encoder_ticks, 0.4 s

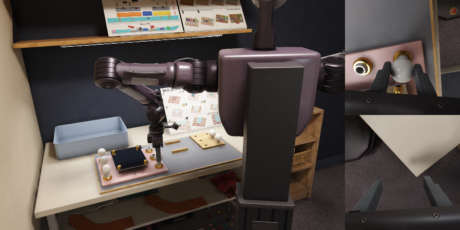R joints 102 46 -117 104 -70 4 65, 462 -217 921, 0 0 -100, 99 -14 0, 69. L joints 64 109 -100 131 -57 -15 -151, 217 411 857, 0 0 -100, -98 -22 0, 38. Torso joints 762. Base. Camera -868 169 1459, 93 14 -34, 14 -99 -4
3209,2571,720,3237,1247,2090,2792,69,2778,3290,906,3535,1397,1873,326,38,762,0,0,2048

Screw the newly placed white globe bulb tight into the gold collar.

3211,2571,721,3239,1245,2091,2793,69,2791,3292,898,3534,1392,1875,380,53,760,0,0,2048
